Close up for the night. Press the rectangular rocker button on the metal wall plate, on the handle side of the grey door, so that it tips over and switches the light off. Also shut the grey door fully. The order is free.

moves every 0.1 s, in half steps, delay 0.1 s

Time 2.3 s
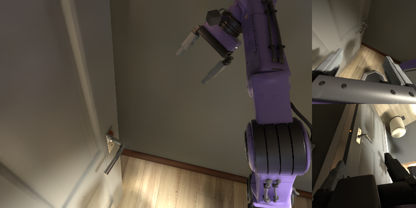C555 R537613364450584476565517426095e561584295 L497613238492566575599497514094e530610126

hold
Re511494499
Re530488498
Re548480497
Re560478499
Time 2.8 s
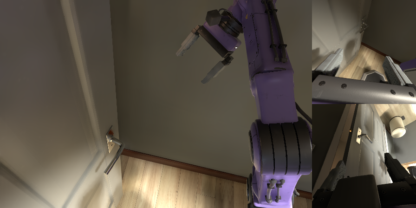C555 R537613364450584476565517426095e565582294 L497613238492566575599497514094e530610126

R500502500500500500460e562480498
R493518499503498502460e538488497
R481540498503494505481e503500492
R467570494505488509500e469510491
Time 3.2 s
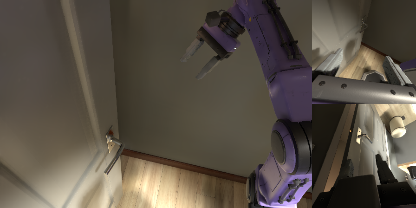C555 R536615364450583476565519427046e572580294 L497613238492566575599497514094e530610126

R453594491507484511500e447518489
R447608486507482513500e440522489
R445612482507482513500e440524489
R444612477507482513500e440526489
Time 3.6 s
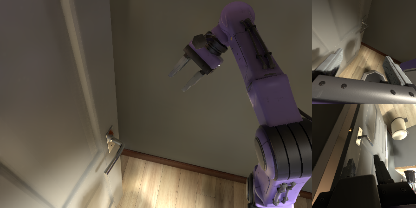C555 R528632362446580474571526434046e563583292 L497613238492566575599497514094e530610126

R444610471507482513500e443528488
R442608464509482515500e446530485
R439606457509482515500e448532482
R437602451509482515500e452532477
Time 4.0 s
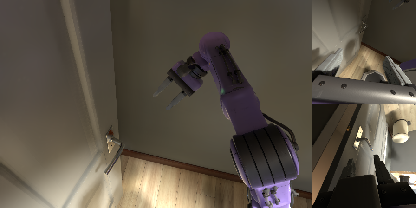C555 R519648357443577472574534442046e556587291 L497613238491566575599497514094e530610126

R438596443507482513500
R437590435507484513500e477520477
R437584428507484513500e498504483
R435578421507482513500e516490490
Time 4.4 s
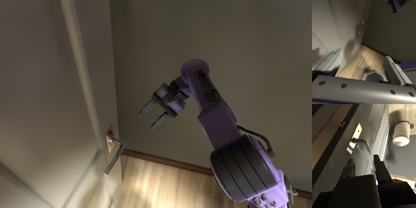C555 R507666346440574469577543453046e549592287 L497613238492566575599497514094e530610126

R434570415509482515500e525482497
R439558416507482513500e529482502
R443548420507484513500e525482507
R452540435505486509500e519486515
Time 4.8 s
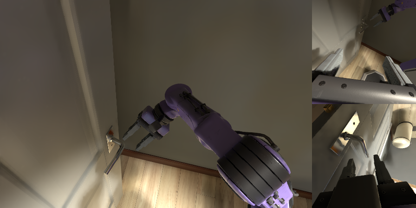C555 R497676334438571466578550462046e552590286 L497613238492566575599497514094e530610126

R458532449504490508500
R472522471
R486510486
hold
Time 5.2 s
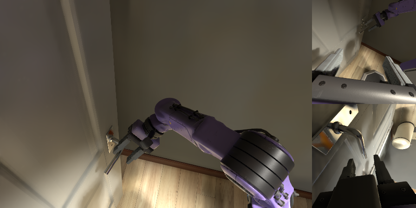C555 R491681326437569465578554467046e553589288 L497613238492566575599497514094e530610126

hold
hold
R486516492
R472532483e485508516
R459546478502498501500e480512525
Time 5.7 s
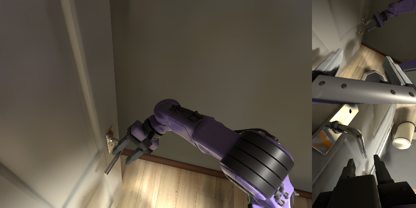C555 R490683325437569464577554467046e552589289 L497613238491566575599497514094e530610126

R456548475
R460542479
R471532482
R483520489
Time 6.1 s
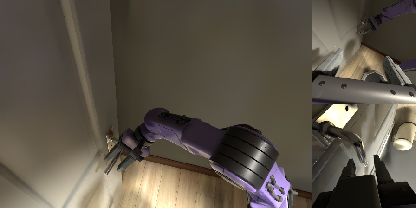C555 R483690322437569464577555468046e548592292 L497613239492566575599497514094e530610126

hold
hold
R500500500500500500460
R500500500498500499460
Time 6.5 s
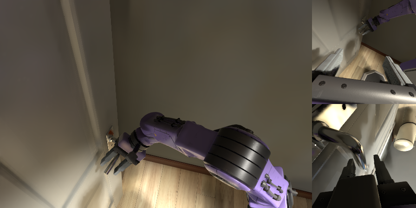C555 R481692321437569464577555468046e547593292 L497613238492566575599497514094e530610126

R500500500500500500460
hold
hold
R503500500500500500480
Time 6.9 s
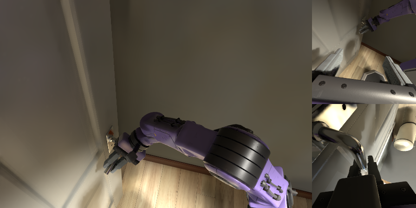C555 R481692321437569464577555468021e547593292 L497613238492566575599497514094e530610126

R500500500
R499506502508500496500e499500494
R495514506516498492500e500500490
R487524513527498488500e496504479
R478530521537494486500e489510476
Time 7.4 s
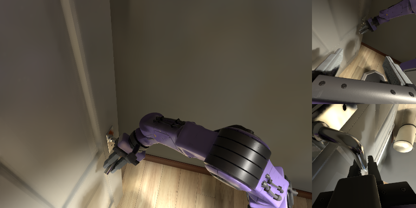C555 R481693321438572468579555471021e547593291 L497613238491566575599497514094e530610126

R467534530541492484500e482516478
R455534538544490483500e476522489
R443534544545488485500e470528499
R433532549544486486500e462534506
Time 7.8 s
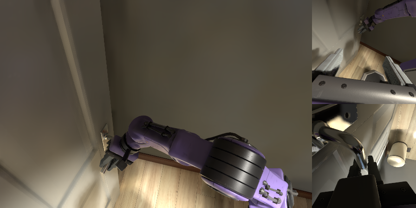C555 R475699326447583483585552487021e543596289 L497613238491566575599497514094e530610126

R424530552543484488500e457540512
R419526551537484491500e457544519
R421518542525486494500e462542529
R427510532512488497500e467538532
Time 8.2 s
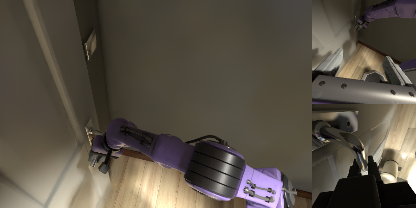C555 R463703334454589499588546507021e536603291 L497613238491566575599497514094e530610126

R439504523506490499500e474534530
R452502516502492501500e477530523
R464502510500494500500
R475502506
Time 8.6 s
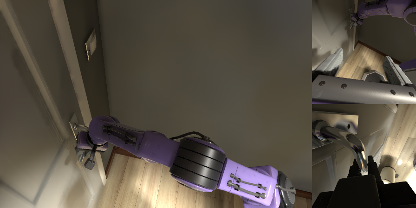C555 R453704338455589500588545514021e532608295 L497613238491566575599497514094e530610126

R486502505499496502500
R490500503499498502500
hold
hold
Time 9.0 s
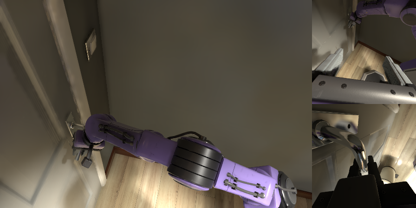C555 R451704338454589499588545515021e532609296 L498613238491566575599497514094e530610126

L495502503
hold
R492498501494498501500
R491492495483500502500
R491484488471500505500
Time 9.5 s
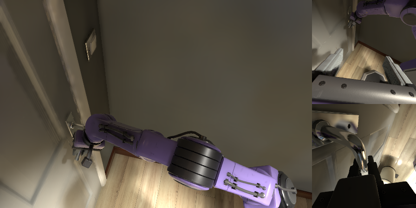C555 R451703338454589498588546514021e532608297 L498613238491566575599497514094e530610126

R490478484461500508500
R491472483455500508500
R491470483453498509500
R490468484450498509500
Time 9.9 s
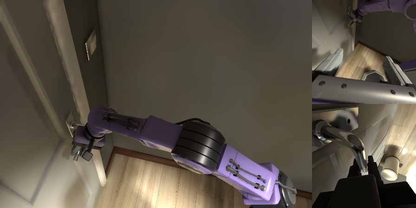C555 R451699335451585480586551504021e535606308 L498613238491566575599497514094e530610126

R491466485450500509500
R491468488455500508526e517508562
R495474491464500507500e514508547
R498478496475500506500
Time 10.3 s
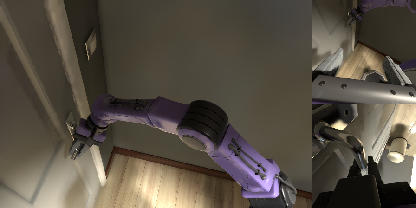C555 R450694333447574459584554490035e538607319 L497613239491566575599497514094e530610126

R510476503
R526462518
R542446533
R551432548504502501460
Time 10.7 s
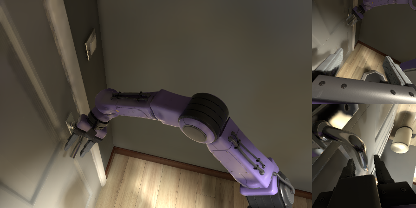C555 R452689334446570453583555486047e542605322 L497613238492566575599497514094e530610126

R555424563513506503460 L500500500
R552422576522510504471e549446480
R549420589528512504500e544452473
R546420597530512503500e538460474
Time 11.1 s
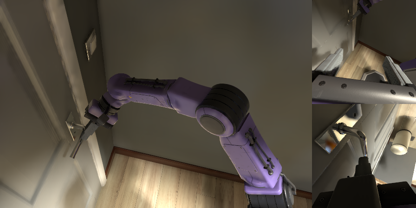C555 R461677345443572461581557487000e550596320 L497613239492566575599497514094e530610126

R541420603532512505500e533466480
R538420606532512505500e530474485
R534422608532514505500e524480489
R533422610532514505500e521486493
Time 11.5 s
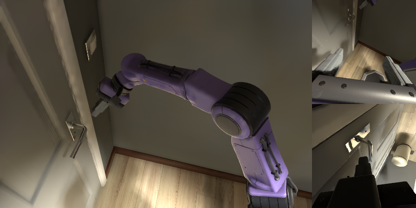C555 R468664362439576478579561493000e556591317 L497613238492566575599497514094e530610126

R530422610532514505500e514490498
R529422612531514506500e510494503
R526424612531514506500
R524424615531514506500
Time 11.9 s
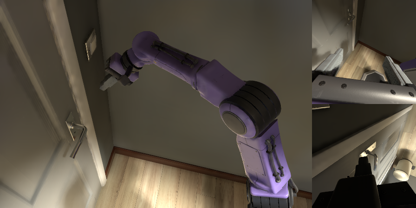C555 R473651381435576497576565497000e558590318 L497613238492566575599497514094e530610126

R521424616532514505500
R516428612532512505500
R511432603529512505500
R502444588525510504500
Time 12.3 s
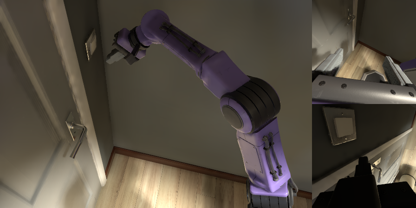C555 R476639399434573515574567504000e558592322 L497613238491566575599497514094e530610126

R492456572520508503500
R486470550515506504500
R489484527509504502500
hold
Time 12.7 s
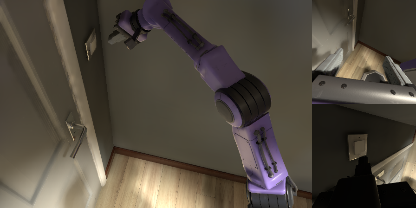C555 R475632411433570525573568508000e556595326 L497613239491566575599497514094e530610126

hold
hold
hold
R492518504
